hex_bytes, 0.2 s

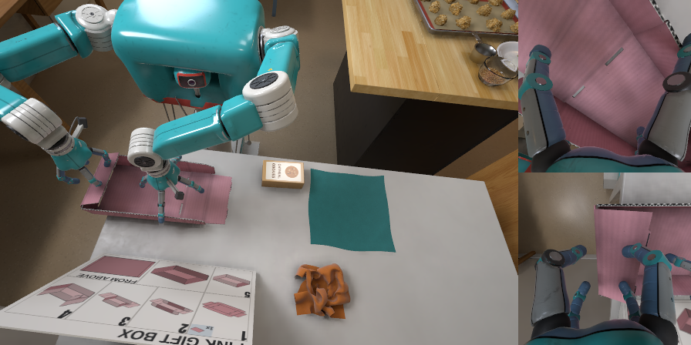R -432 629 321, 0 100 -1, 64 -1 -77, 70, tips 0 -42 123, 40 0 123, 0 41 123, -42 0 123. L -222 684 299, 1 100 -1, -8 -1 -100, 126, tips 0 102 103, 86 0 115, 0 -101 104, -87 0 114. Base. Camera 1488, 4 88 47, 100 -5 0

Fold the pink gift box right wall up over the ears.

80F80C817800800800726800800800800800800800800800800800800800800800800800800000800800800800800800800800800800800800800800800
